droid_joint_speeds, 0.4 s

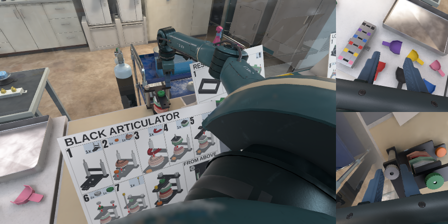R joints 73 56 -68 46 -102 89 120, 521 -558 991, 0 -1 -100, -75 66 0, 31. L joints 83 81 -77 105 -98 52 12, 541 388 1139, 68 -19 -71, -26 -97 0, 43. Torso joints 486. Base. Head -49 43. Camera 84 -62 1419, 48 -55 -69, -75 -66 0

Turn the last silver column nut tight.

[0.01, 0.01, -0.04, 0.03, 0.04, -0.01, -1.44, 0.72, 0.00, 0.00, 0.00, 0.00, 0.00, 0.00, 0.00, 0.61, 0.000, 0.000, 0.000, 0.000, 0.00, 0.00]
